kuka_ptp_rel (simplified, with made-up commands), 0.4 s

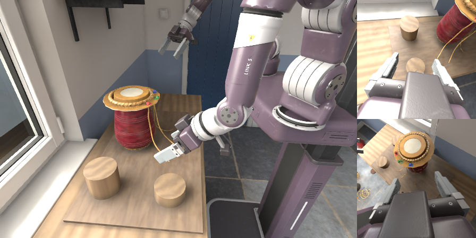R joints 29 19 2 118 -117 -51 56, 466 -235 393, 46 54 -71, 75 -66 -1, 94. L joints 29 7 45 122 -55 -41 8, 410 244 253, 66 -25 -71, -35 -94 1, 92. Torso joints 806. Base. Camera 358 675 616, 5 -85 -53, -100 -8 2

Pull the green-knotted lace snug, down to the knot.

L: PTP_REL {A1 -8.55, A2 1.54, A3 4.73, A4 -1.47, A5 5.25, A6 -10.22, A7 -1.96}
L: GRIP(34.0)
